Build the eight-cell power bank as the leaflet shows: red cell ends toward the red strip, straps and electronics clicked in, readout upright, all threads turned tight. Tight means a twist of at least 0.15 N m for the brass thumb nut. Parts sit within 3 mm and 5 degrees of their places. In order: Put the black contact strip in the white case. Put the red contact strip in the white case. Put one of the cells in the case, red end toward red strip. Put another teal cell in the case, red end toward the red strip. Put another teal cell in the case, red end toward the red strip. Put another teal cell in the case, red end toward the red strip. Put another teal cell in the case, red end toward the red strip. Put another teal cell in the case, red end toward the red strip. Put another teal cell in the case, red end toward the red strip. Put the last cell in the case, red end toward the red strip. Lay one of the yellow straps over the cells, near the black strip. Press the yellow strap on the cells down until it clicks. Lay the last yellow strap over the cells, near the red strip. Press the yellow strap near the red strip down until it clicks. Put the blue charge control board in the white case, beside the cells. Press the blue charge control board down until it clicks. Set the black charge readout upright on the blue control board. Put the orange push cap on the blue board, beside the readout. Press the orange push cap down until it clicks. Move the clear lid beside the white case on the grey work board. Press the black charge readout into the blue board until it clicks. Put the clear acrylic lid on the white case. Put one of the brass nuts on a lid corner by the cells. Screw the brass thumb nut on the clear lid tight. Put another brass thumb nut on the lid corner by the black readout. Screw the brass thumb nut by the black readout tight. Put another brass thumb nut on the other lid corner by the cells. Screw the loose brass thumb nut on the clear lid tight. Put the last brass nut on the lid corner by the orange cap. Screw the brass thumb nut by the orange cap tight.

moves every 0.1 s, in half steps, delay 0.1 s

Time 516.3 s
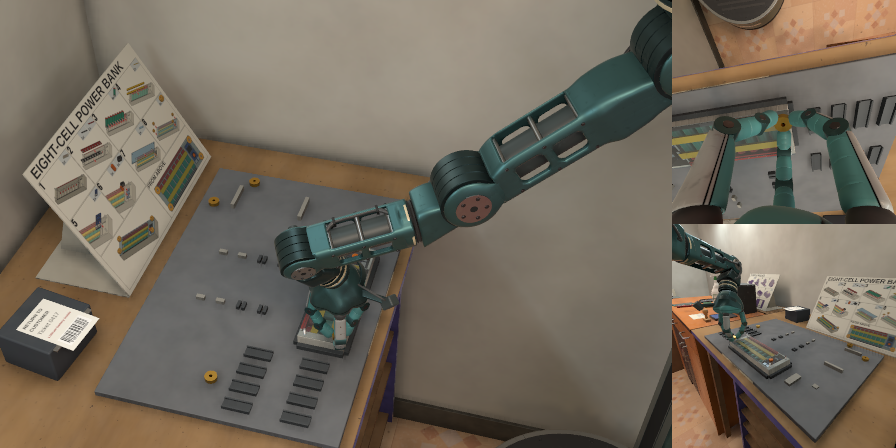C543 R498803502500600500412500452016t500483652i513508652m486508652e545722502

R500498500500624500500e487486540
R500498500500624500500
R502500500498622500500
R500500500498622500500
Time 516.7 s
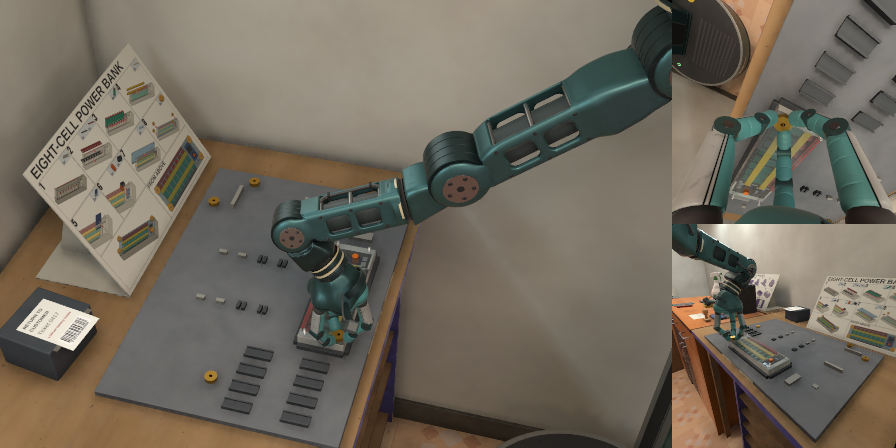C543 R498803503500600501408500538016t500483652i513508652m486508652e542719509

R500500500500622500500
R500498498500622500500i488492494m512491493
R500498498500624502500i489492494m512491493
R500500498500624502500i489492494m512491493
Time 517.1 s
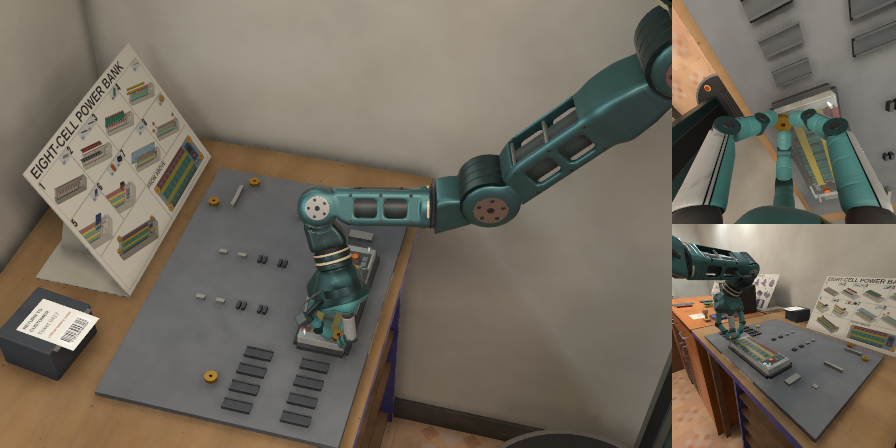C543 R499803503501600501471499596016t500483652i513508652m486508652e556735515

R500498498500624502500i488492493m512491493
R500498498500624500500i488492493m512491493
R500500498500622500500i488491493m512491493
R498500498500618502500i488491493m512491493
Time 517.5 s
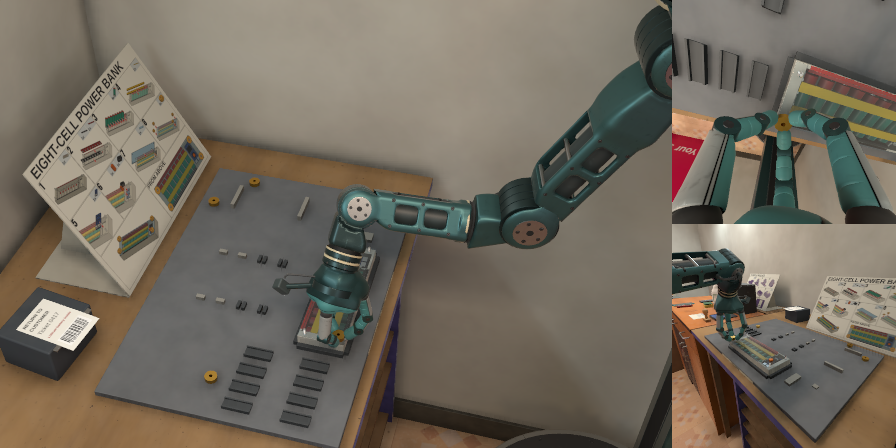C543 R499803503501600500556499583016t500483652i513508652m486508652e572746515

R498498498502612502500i488491493m512491493
R498498498502580502500i488491493m512491493
R496498499502538502500i488491493m512491493
Ri488491493m512491493
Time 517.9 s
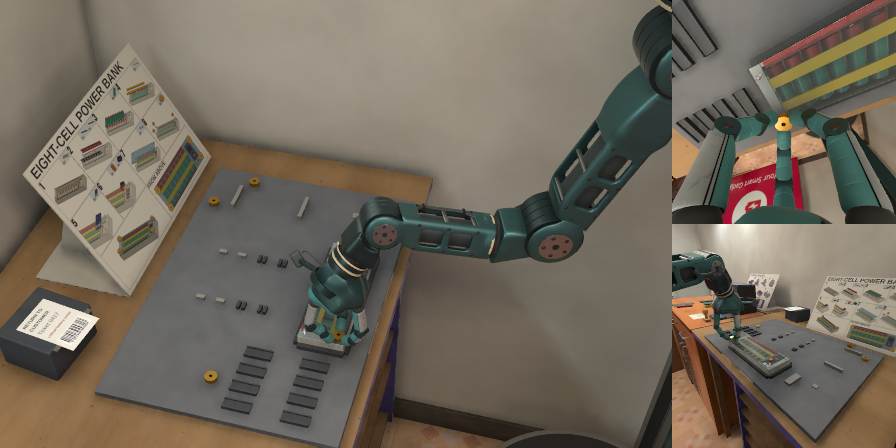C543 R499803502500600499595500530016t500483652i514508653m486508652e581750511

Ri488491493m512490493
Rt500510495i489491493m511491493
R498498500502490498500t500505498i495496497m505496497
R498498500502478498500t500499500i501500500m499500500
R498498500500446498500t500499500
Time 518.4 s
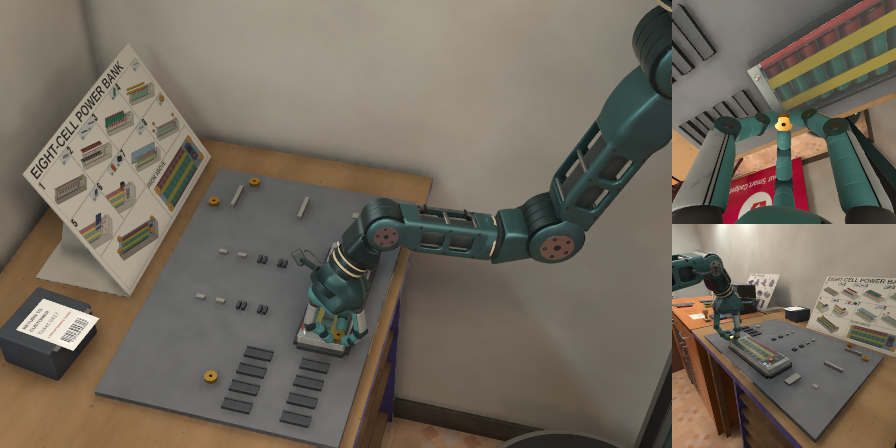C543 R499803502500600500595500531016t500483652i514508653m486508652e582750511

R498500500500410500500t500498500i501501500m499501500
R498500502500386500500t500498500m498501500
R500500502500380500500t500496500i502501499m497502500
R498500502500378500500t500498500
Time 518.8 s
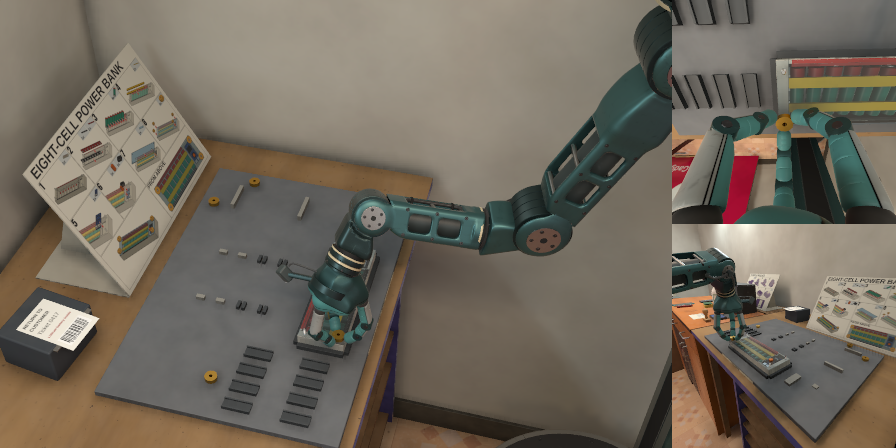C543 R499803502500600500565499576021t500481652i516509653m484509653e576748514

R498502500498376500500m498501500
R498500500498376498500i502501500
R500498500500376498500
R500498500500378500500t500499500
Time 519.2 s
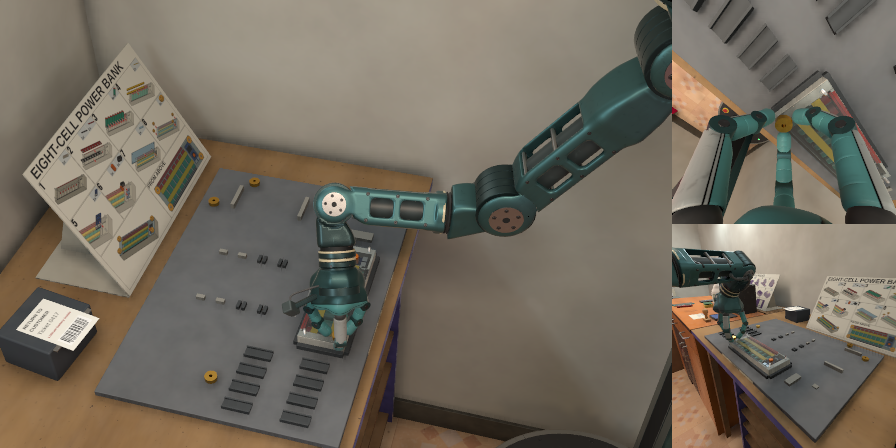C543 R498803503500600500482500598026t500479652i518510652m482511653e561738516

R500500500498378500500
R500500498500378500500
R500498498500376500500
R502498498500378498500
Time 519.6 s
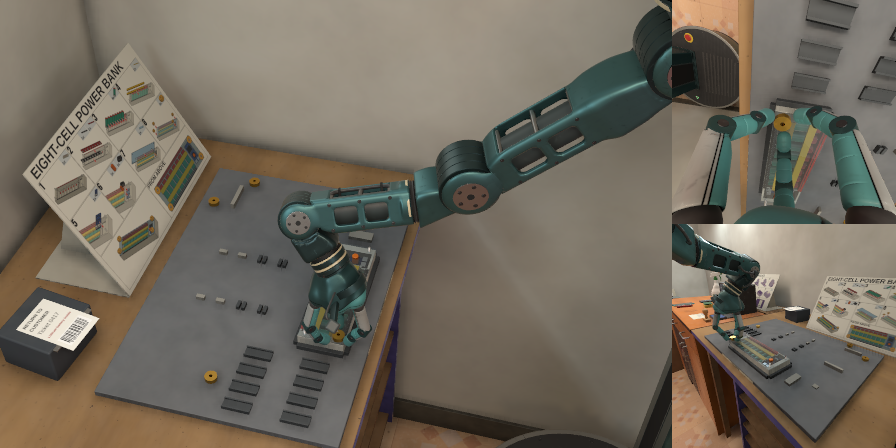C543 R498803503499600500412499548027t500478652i519511653m481511653e546724512

R502498498500380498500e477462458
R502500498500380498500
R502502498500380500500
R504500499500378500500
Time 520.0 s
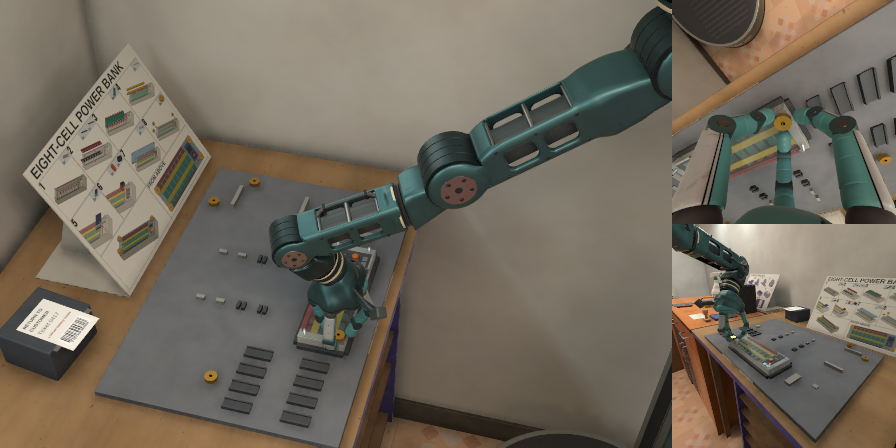C543 R498803503500600499407500464027t500478652i519511653m481511653e541717504

R504502499502378500500
R502502500502378500500
R502500500500378500500
R502500500500376500500
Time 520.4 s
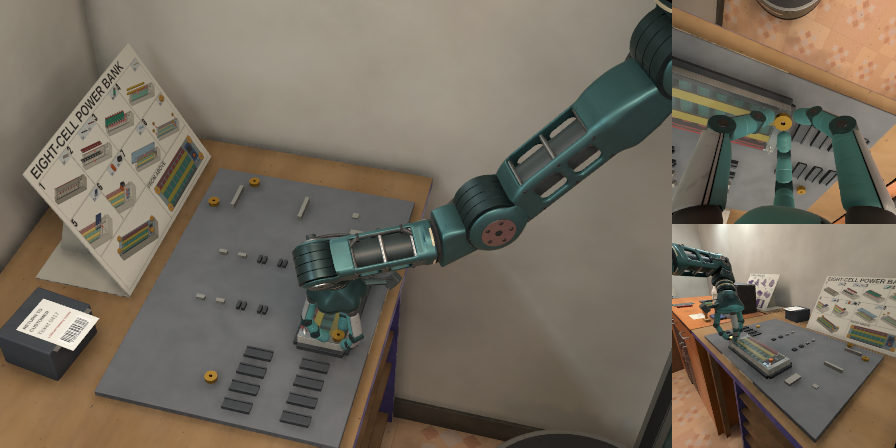C543 R498803502500600500468500405027t500478652i519511653m481511653e556734500

R502500502500376500500
R502500500500378502500
R502500500500378502500
R502502500500380500500
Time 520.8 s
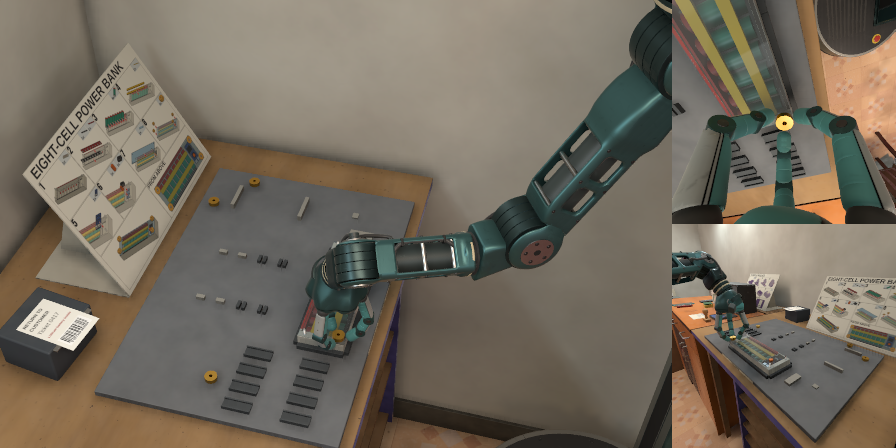C543 R498802502501600500554499416027t500478652i519511653m481511653e572745503

R502500502500384500500
R500500502500404502500
R498500502500446502500
hold
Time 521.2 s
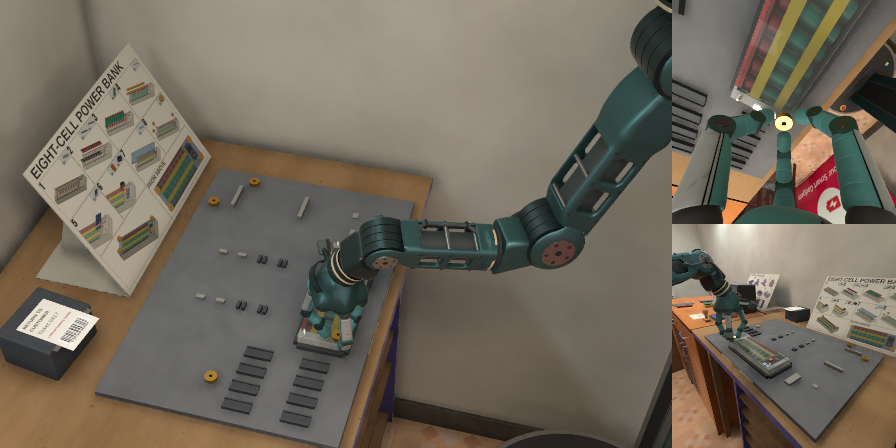C543 R499802502501600500598500480027t500478652i519511653m481511653e581750508

hold
hold
R502500502500502500500t500504500i496498500m504497500
R502500502500506500500t500510500i495497500m505497500
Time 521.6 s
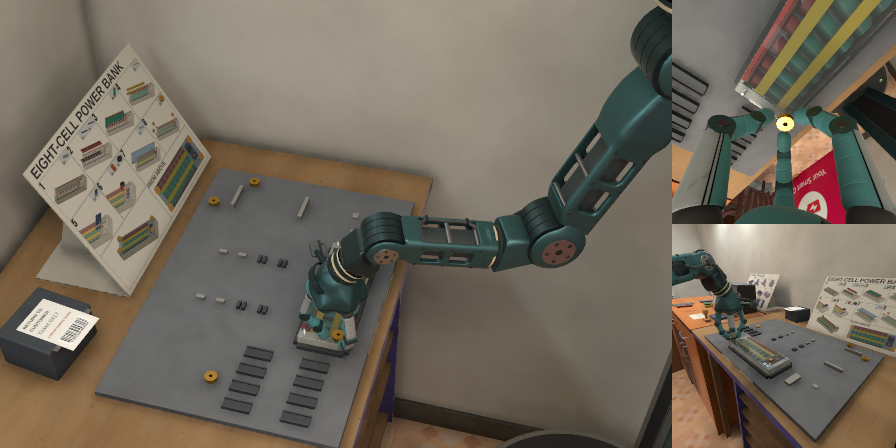C543 R498803502500600500599500488027t500478652i519511653m481511653e581750508

R500500500500514500500t500505500
R500502498500526500500t500505500i495497500m505497500
R502502498500560500500t500502499i496498498m504497498
R502502498500594498500t500507497i491495495m509495495
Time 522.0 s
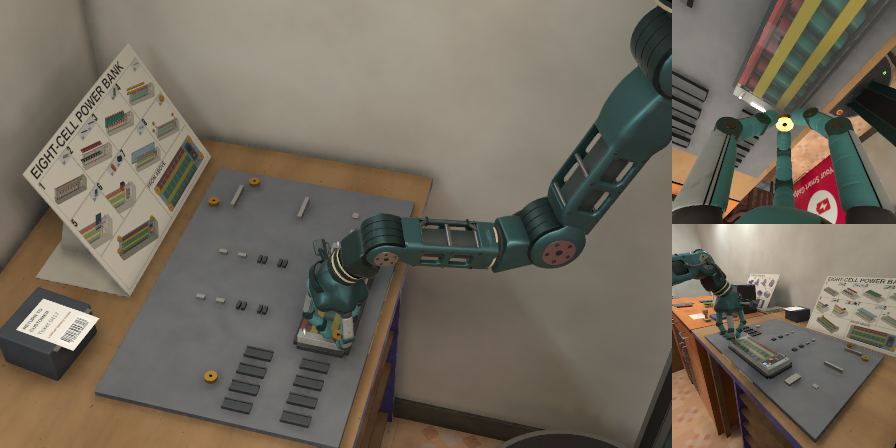C543 R498803503500600500597500478018t500483653i516509653m485509654e581750508

R500502500500616498500t500511494i487492492m514492492
R498500500500622500500t500513494m514492492
R498500500502624500500
R498498500502624500500i488493493
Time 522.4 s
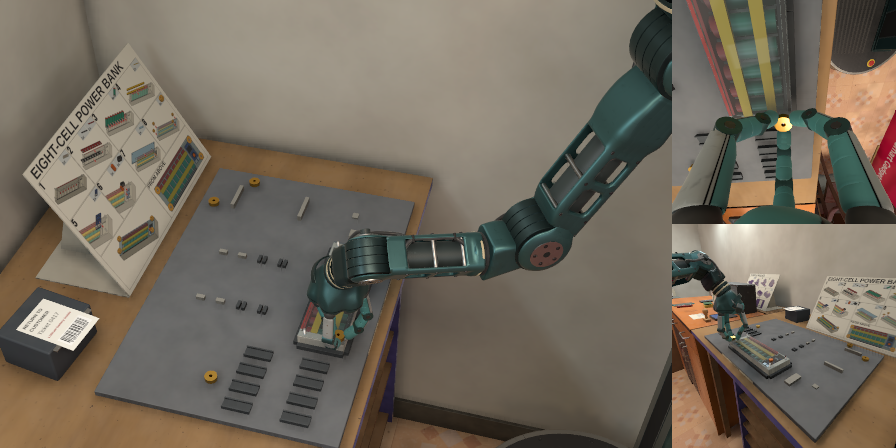C543 R499803502501600499556499417016t500483653i514508652m486508652e573746503

R500498500500622500500m512492493
R498500500500624500500
R498498500500624498500
R500498500500624498500
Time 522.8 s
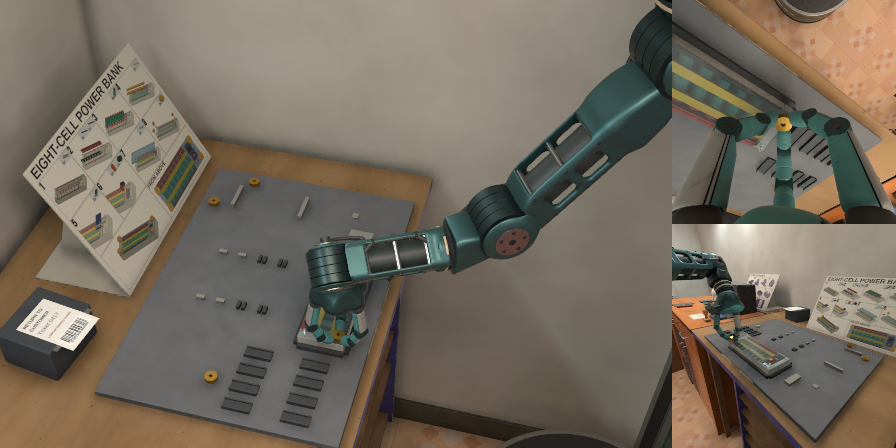C543 R499803502500600500471499404015t500483653i514508652m487508652e557735500

R500498500500622500500
R500498500500620500500t500512494i489492494m512492493
R502498500500608500500i489492494m512492493e448430530
R502498500500592500500i489492494m512492493
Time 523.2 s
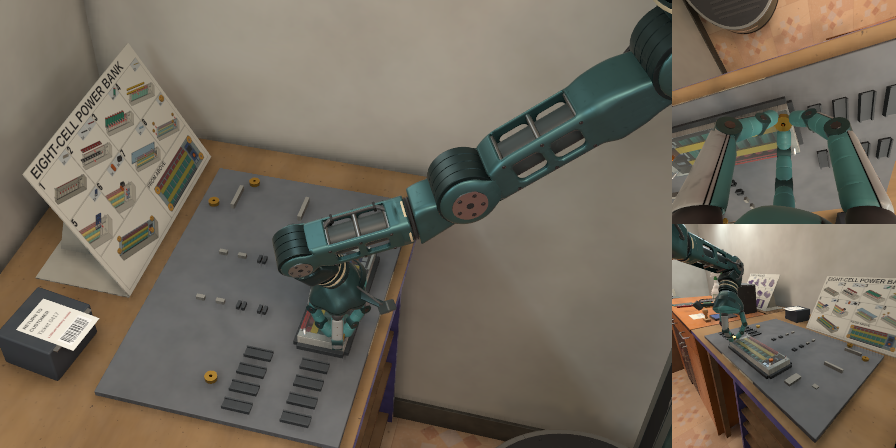C543 R498803502500600500408500462015t500483653i514508652m487508652e542719503

R500498500498582500500t500510495i491493495m509493494e503508531
R500498500498594500500t500509496i493494496m507494496
R500498500500610500500i493494496m508493496
R500498500500620500500t500510495i493494496m508493495
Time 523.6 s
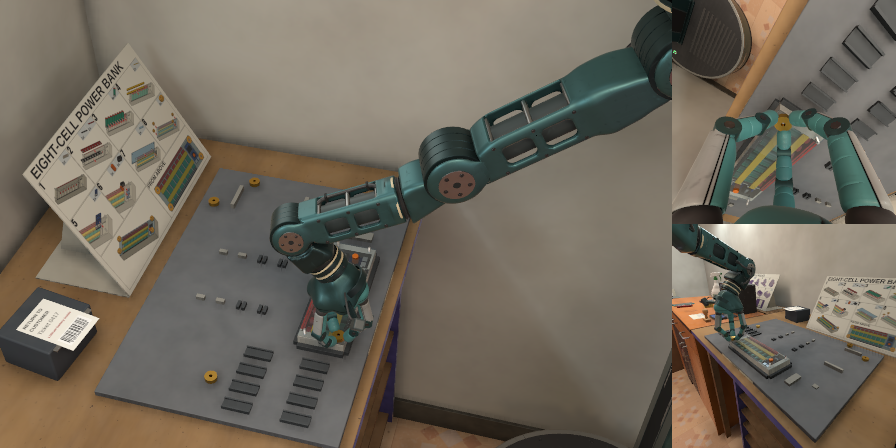C543 R498803503500600500404500527016t500483653i514508652m486508652e542718510

R500500500500622502500t500512495i492493495m510492494
R500500500500622502500t500513494i490492494m511491493
R500498498500624502500i490491494m512490493
R500498498498624500500i490491494m512490493
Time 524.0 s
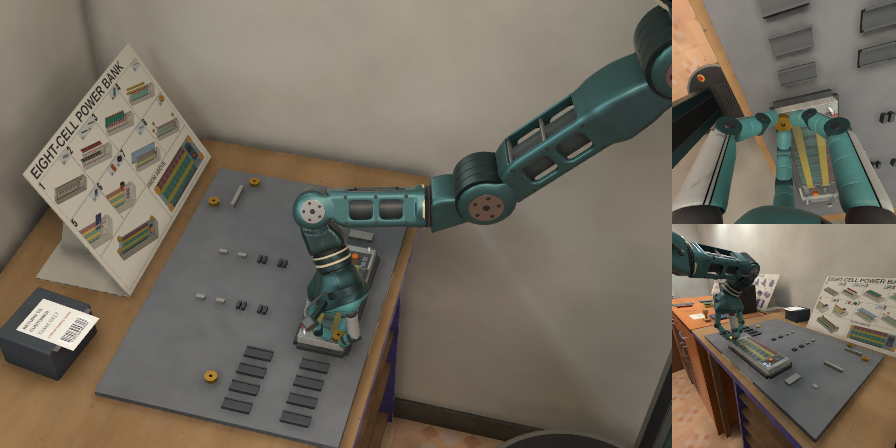C543 R499803503500600501458499591016t500483653i514508652m486508652e556735515

R500498500498624500500i490491494m512490493
R500498500500622500500i490491494m511490493
R500498498502622502500i490491494m511490493
R500498498502620502500i490491494m511490493
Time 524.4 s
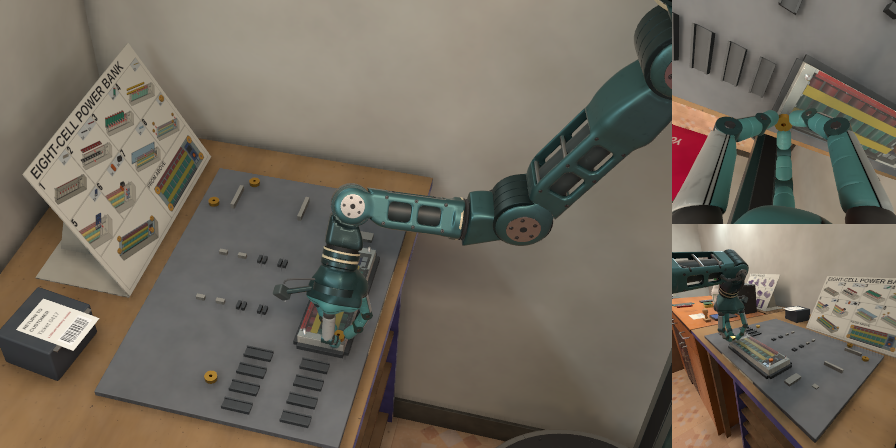C543 R499803503501600500544499590016t500484653i514508652m486508652e572746515

R498498498500614502500i490491494m511490493
R498498500500584502500i490491494m511490493
R498498500500542502500i490490494m511490493
Ri490490494m511490493
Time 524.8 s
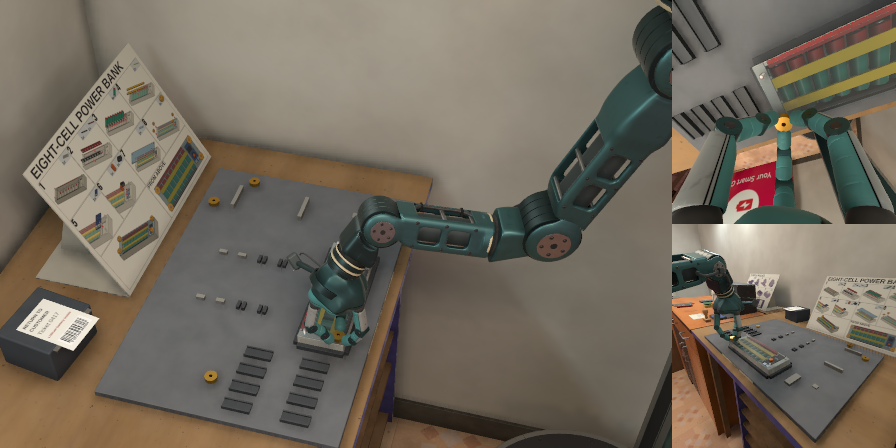C543 R499803503500600499594500534016t500484653i514508652m486508652e581750511

Rt500509496i494493497m507492496
Rt500510495i493493495m508492495
R498498500502492498500t500505498i496496498m504496498
R498498500502480498500t500499500i499500500m501500500
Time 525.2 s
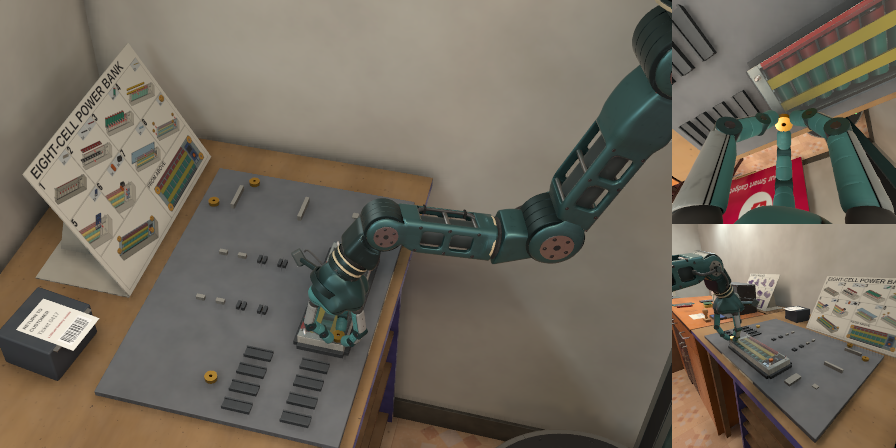C543 R499803503500600499596501529016t500484653i514508653m486508653e582750511

R498498500500452500500i501500500m499500500
R500498500498416500500t500498500i501501500m499501500
R500500500498390498500t500498500i501501499m498501499
R500500502500380500500t500497499i502501499m497502499
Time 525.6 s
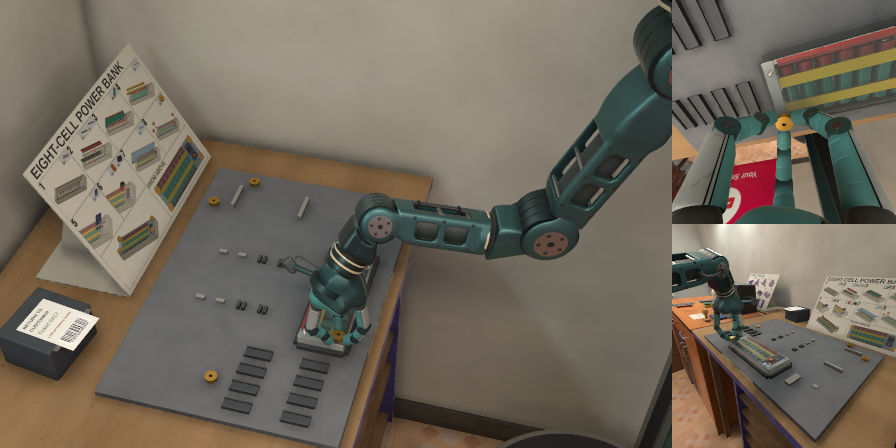C543 R499803502500600500581500559020t500482653i516509653m485509653e579749513

R498500502500378500500t500497500i503502500
R498500500498378500500i502501500m497501500
R498500500498378500500
R500500500498378500500
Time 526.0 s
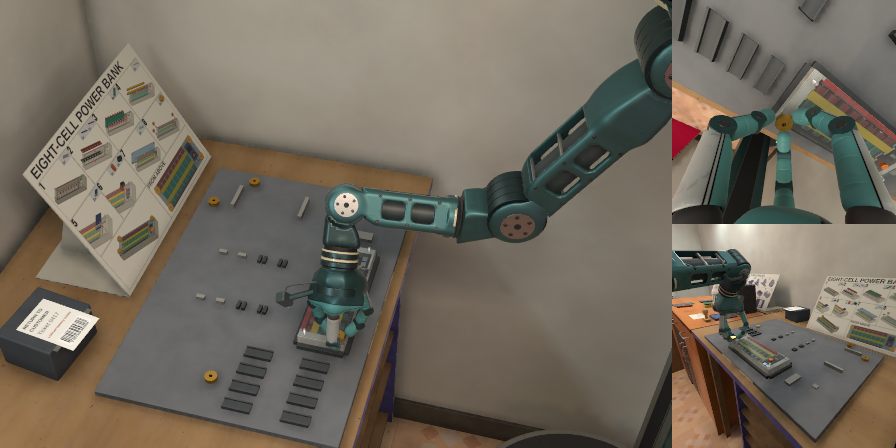C543 R499803503500600501507499600026t500479653i518511652m482510652e566742515

R500498500500378500500
R500498500500378500500
R500500498500380498500
R500500498500378498500
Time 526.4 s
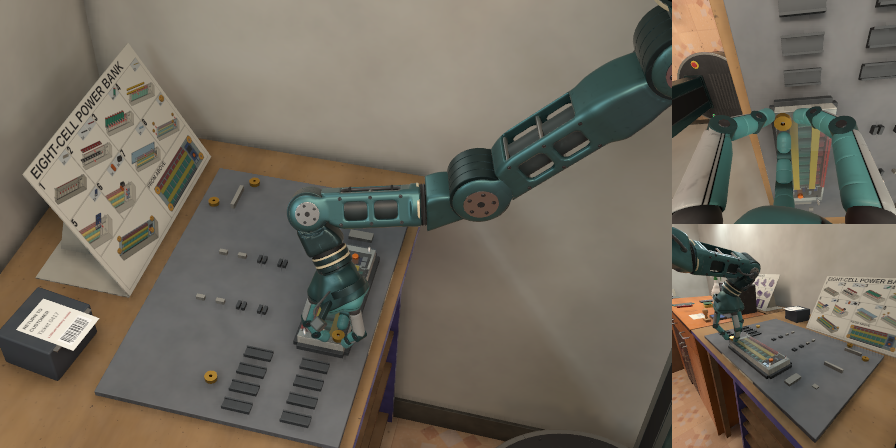C543 R498803503499600500428499569027t500478653i518511652m481511652e550729514

R501498496500380500500
R503498496500384500500
R504500499500386498500
R504500501500384498500
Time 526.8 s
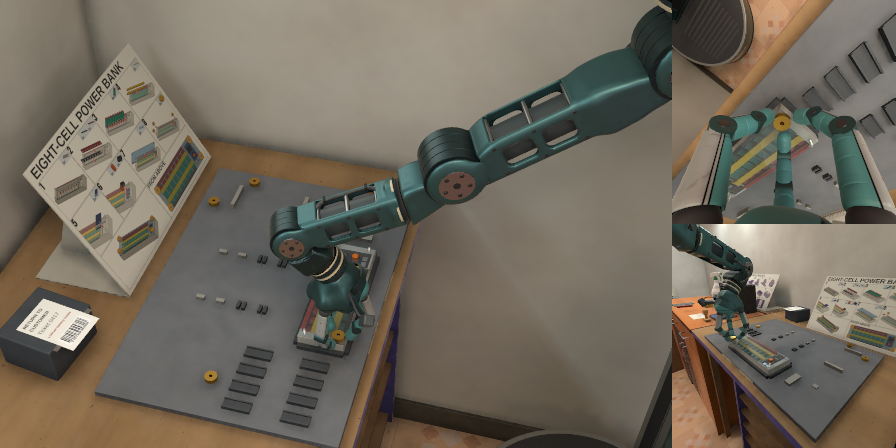C543 R498803502499600500400499490027t500478653i519511652m481511652e540715506

R502502500500382500500
R502502500500380500500
R502500500502378500500
R502500500502378502500
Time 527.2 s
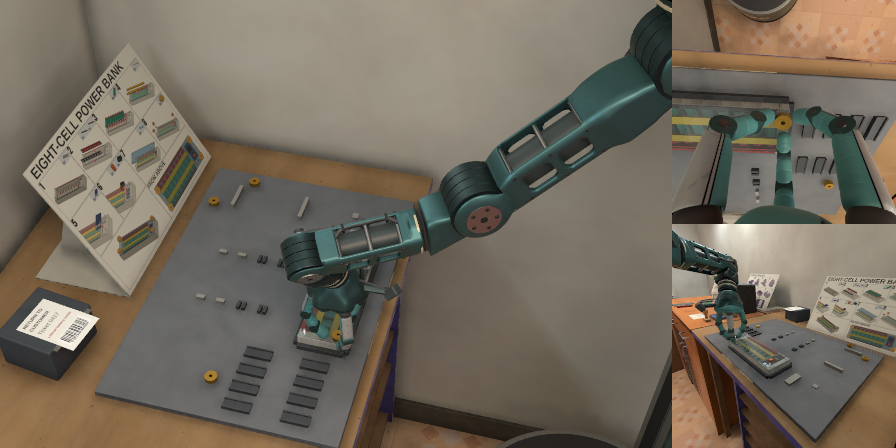C543 R498803502500600499442499419027t500478653i519511652m481511652e551728501

R504500501500378500500
R502500500500380500500
R502500500500378500500
R502500500500378500500
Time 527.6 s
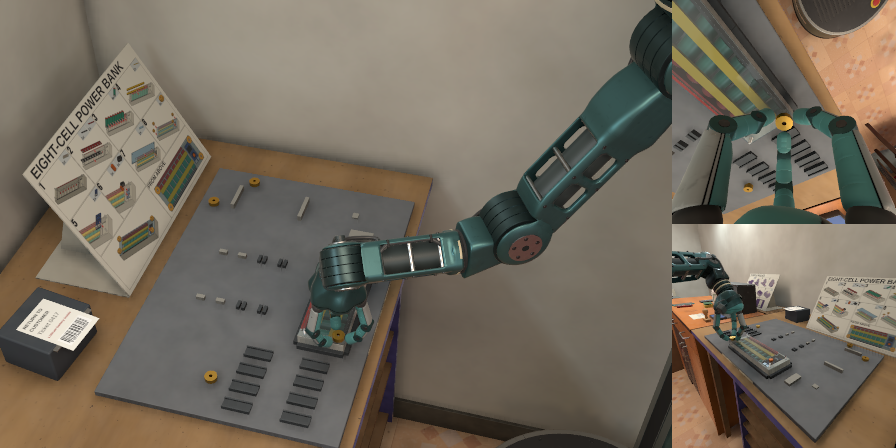C543 R498803502501600499525499403027t500478653i519511652m481511652e567742501

R502500502500380502500
R500500502500382502500
R500500502500396502500
R498500502500438502500
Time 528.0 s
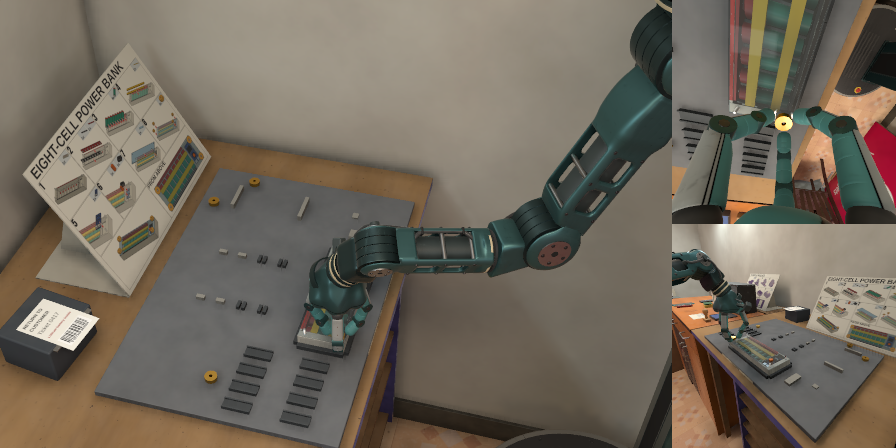C543 R499803502501600500590499457027t500478653i519511652m481511652e579749506

hold
hold
hold
hold
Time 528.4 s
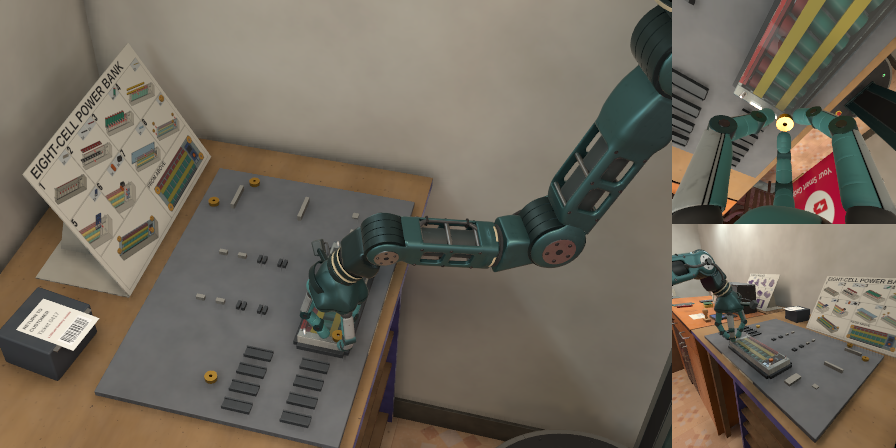C543 R498803502500600500599500483027t500478653i519511652m481511652e581750508

hold
R502500500
R502500500
R502500500
hold
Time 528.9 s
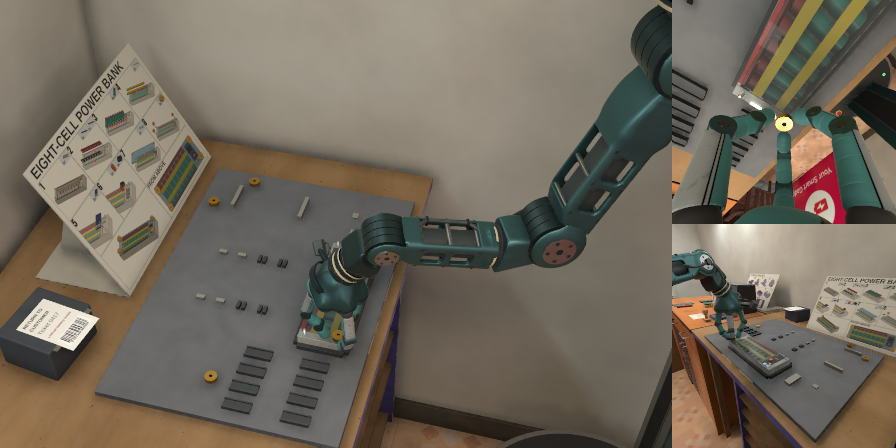C543 R499803503500600500598500482027t500478653i519511652m481511652e581750508

hold
R500500500500502500500t500502500i499499500m501499500
R500500500500504500500t500506500i496498500m504498500
R500502500500512500500
R500502500500526500500t500506500i496497500m504497500
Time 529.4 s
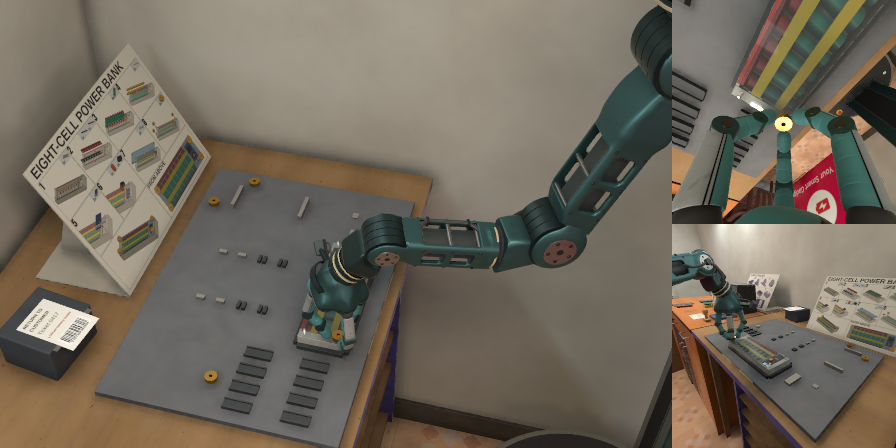C543 R499803503500600500598500480022t500481653i517510653m483510653e581750508

R502502500500562498500t500500499i495497500m504497500
R502500498500596498500t500502499i499499500m501500500
R500500500502614500500t500507497i495497497m505497497
R498500500502618500500t500512495i491495494m510494494
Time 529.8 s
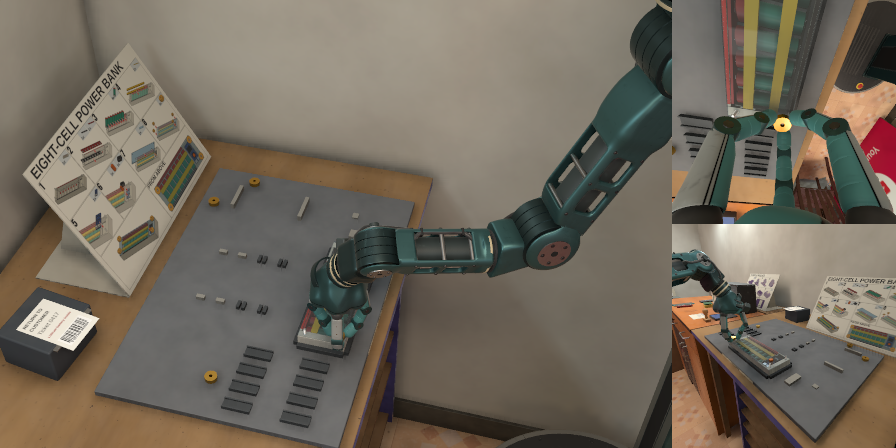C543 R499803503501600499576499435018t500481653i514508653m485509653e578748506

R498500500500620500500t500514494i488493493m514492492
R498498500500620500500i488493493
R498498500502618500500
R498498500500618500500m513492493
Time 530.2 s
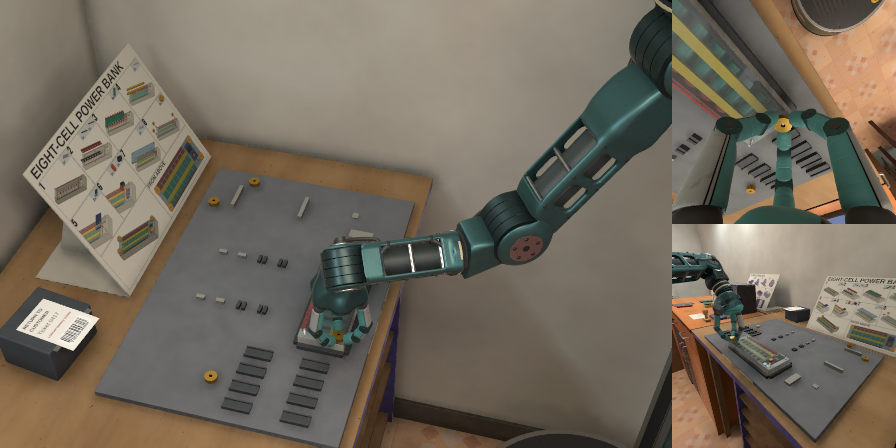C543 R499803502500600500501500400016t500484653i513508652m486508652e565741501

R498498502500620500500
R498498502500620498500
R500498502500618498500
R500498502500618500500
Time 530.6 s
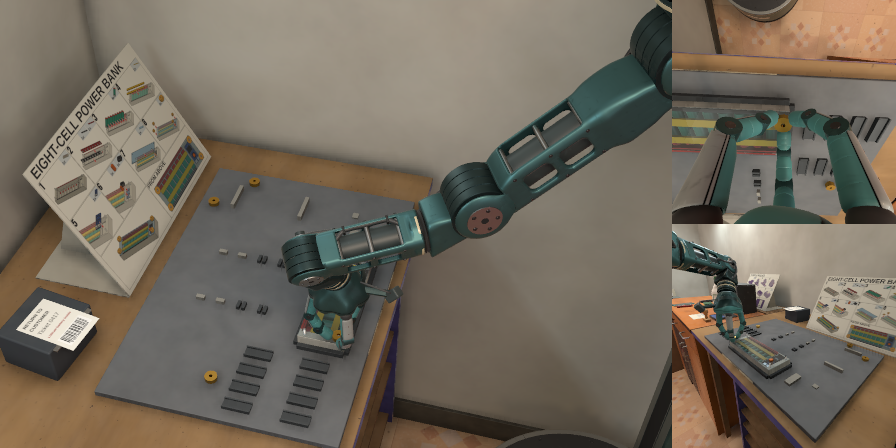C543 R499803502500600500425500434016t500483653i513508652m486508652e549726501

R500498502500618500500
R500498502500618500500i489493494m512492493e489486541
R500498502498620502500i489493494m512491493
R500498502498620502500i489493494m512491493
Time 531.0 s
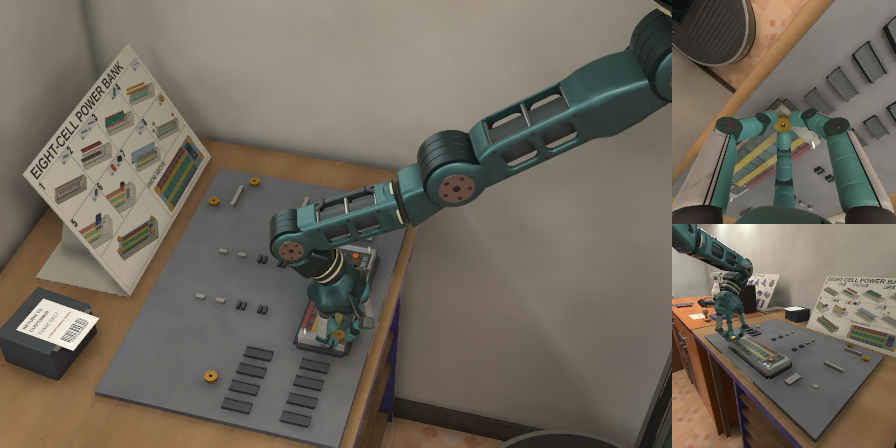C543 R499803503501600501401500512016t500483653i513508652m486508652e540716507

R502500500498618502500i489493494m512491493
R500498500500618502500i489493494m512491493
R500500500500620502500i489492494m512491493
R500498500500620502500i489492494m512491493
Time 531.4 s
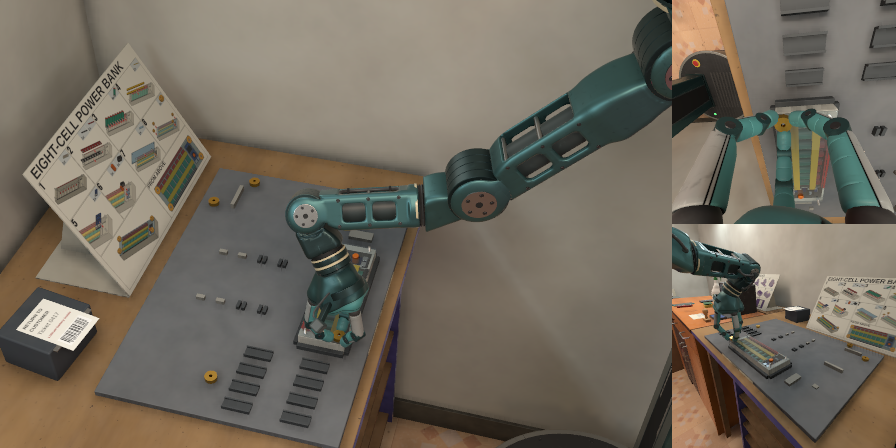C543 R499803503501600501444500583016t500483653i513508652m486508652e551731514

R500498500500620502500i489492494m512491493
R500498498500612502500t500512495i490493494m510491494
R500498500500572502500t500510495i490493494m508492495
R502500500500528502500t500510495i489492493m511491493
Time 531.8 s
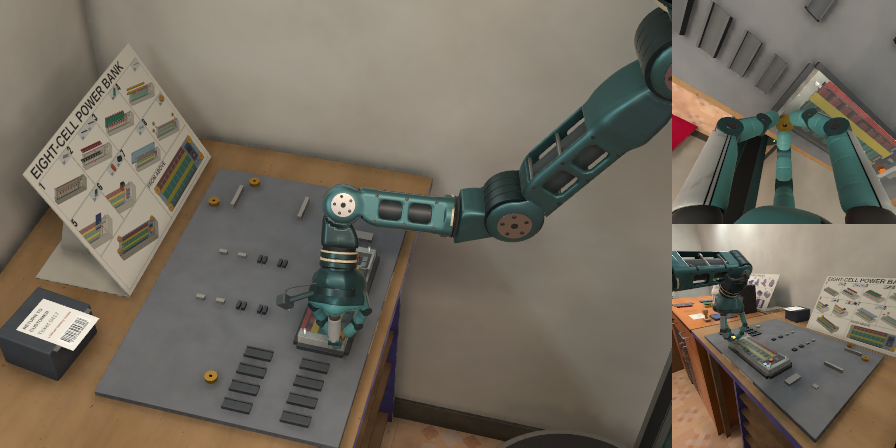C543 R499803502501600500521500598016t500485652i514508653m485509652e566743515

R502500502t500510495i487491492m513490492
Ri487491492m514490492
R502500502500506500500t500512494i484490491m517488490
R502500502500530500500t500519489i476485483m525483482
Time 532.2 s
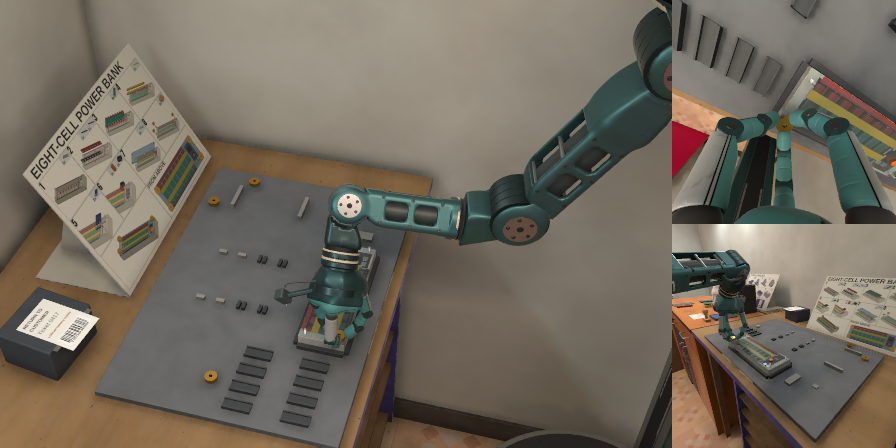C543 R499803502500600500526500597015t500486652i514508652m485509652e569744515

R502500502500556500500t500522487i473484480m528482479
R502500500502570500500m528482479
R504500501502574500500m529482479
R504500501500574500500m528482480
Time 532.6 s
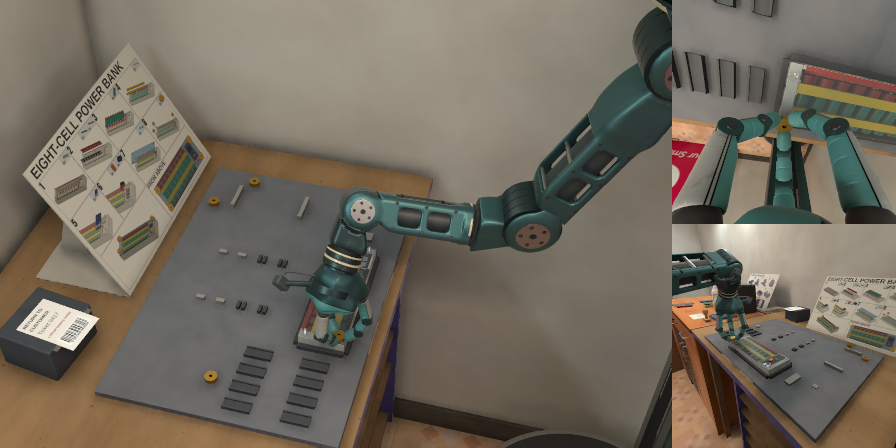C543 R498803503501600500561500580014t500486652i513507652m485509652e574747514

R504500501500574500500m528482480
R504500499502576500500m528482479
R502500498502570500500m528482479
R500498498502546502500m528482479
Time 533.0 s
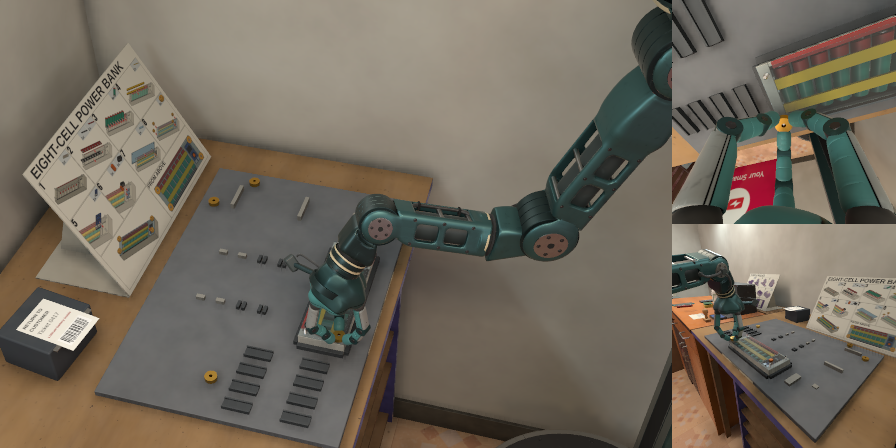C543 R499803503501600500592499539014t500485652i513508652m486508652e580750512

Rm526483480
R500500502500504500500m525484482
Rm525484482
hold
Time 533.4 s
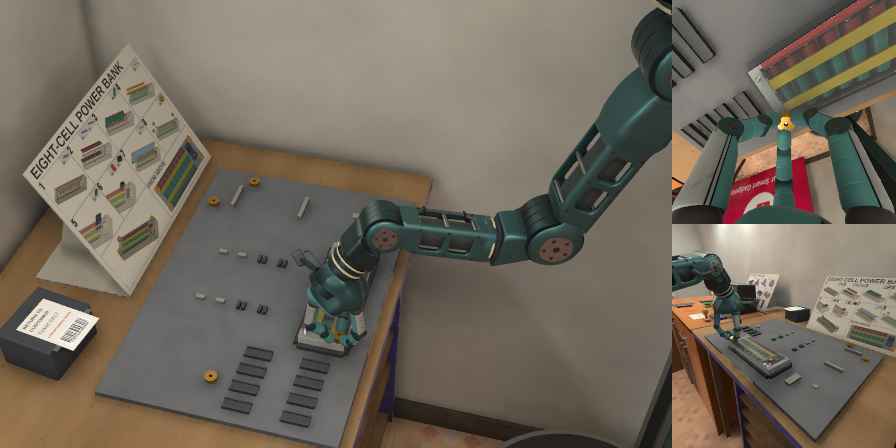C543 R499803502500600500597500526014t500486652i515509652m487507651e581751511

Rt500516492i477487486m519488488
R502500502502498500500t500506497i492495496m507496496
R502498502502496500500t500499500i501500500m499500500
R502498502500488500500t500499500
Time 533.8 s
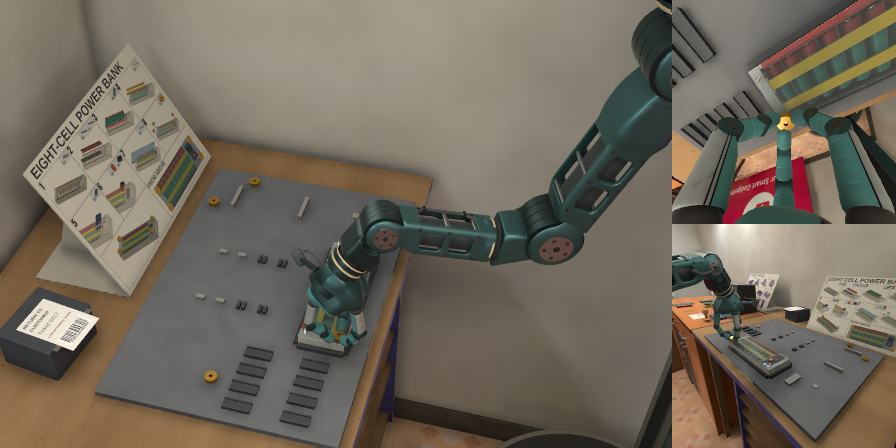C543 R499803502500600500596500527015t500486652i516509653m487508651e581751511

R501498504500474500500t500499500i501501500m499501500
R501500504500442500500t500498499i501501499m499501499
R502500502500410500500t500497499i503502499m497501499
R500500500500392500500i502501500
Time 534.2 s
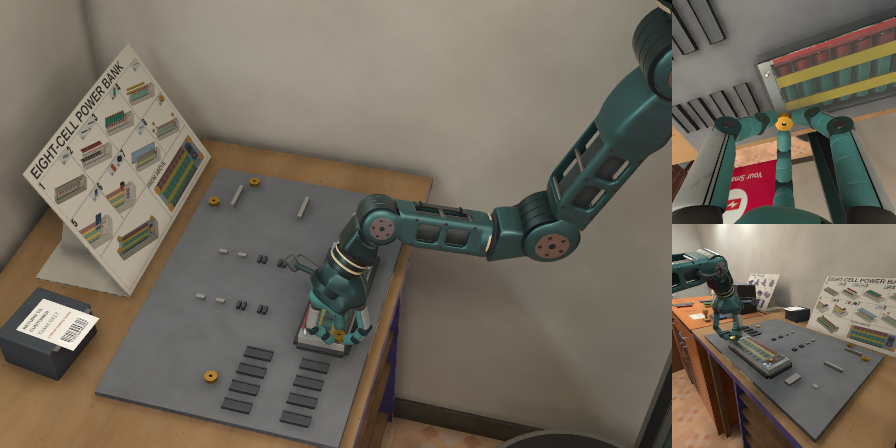C543 R499803503500600500584500554021t500482652i517510652m484509651e580750512

R498498500498388500500t500498499m499501500
R498500502498388500500
R498498500498396500500t500499500m500500501
R498498500498434500500t500499501m499500501
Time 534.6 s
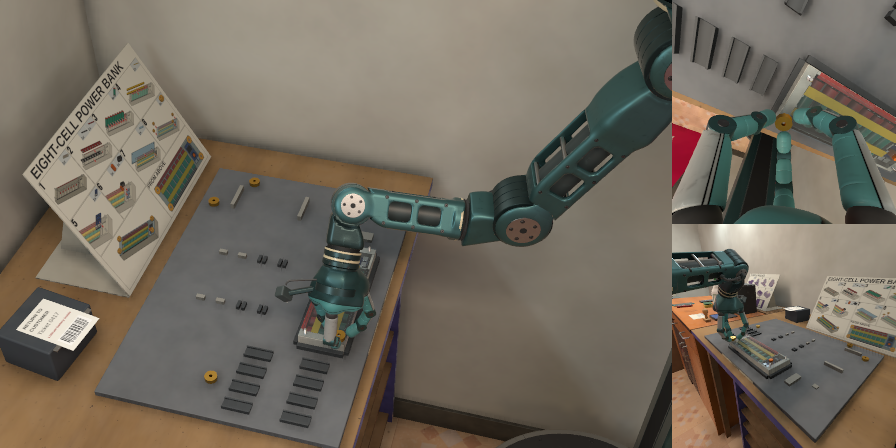C543 R499803503500600500520500598025t500480651i519511653m483510651e570745515

R498498500500474500500t500499501m499501501
Rt500499501
Rm499501501
Rt500502500i497498500m501499501
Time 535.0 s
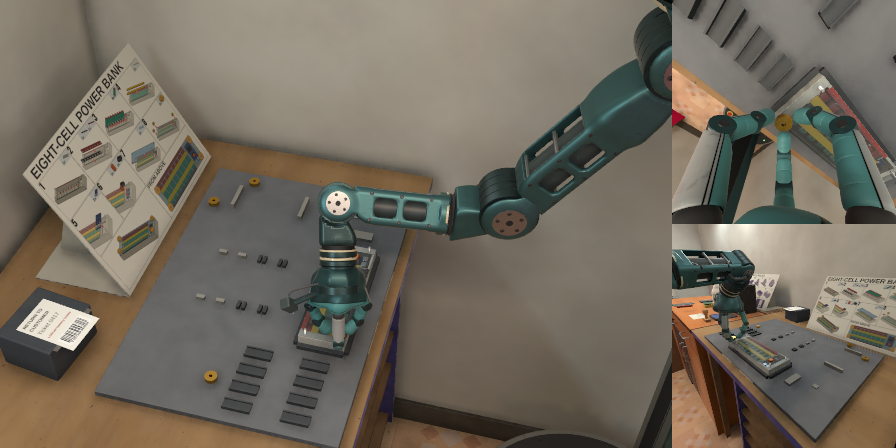C543 R499803503500600500500500600026t500478652i519511653m482510652e565742516

R500502500500502500500t500508500i493496500m506497501
R500502500500506500500t500503499i497498499m502499499
R500502500500512500500t500510496i488493494m512493494
R500502500500522500500t500517491i479488486m521488486
